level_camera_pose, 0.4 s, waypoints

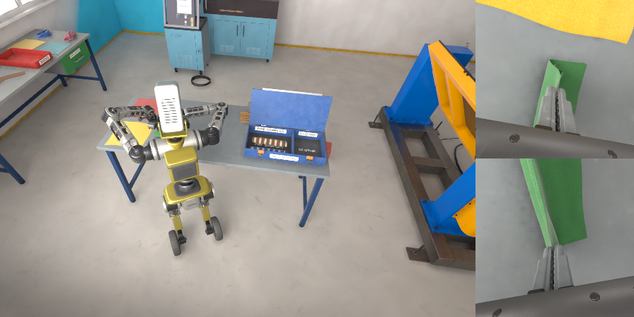R -356 1310 1471, 3 98 20, 14 -20 97, 2. L -574 1310 1503, 3 98 20, 14 -20 97, 2. Base. Camera 1386, 2 73 68, 100 -2 0
R411828618503598520514480597002 L356827626503598520514480597002 B500500500

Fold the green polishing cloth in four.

R410833612504597526514474596004 L356833620504596526514474595003
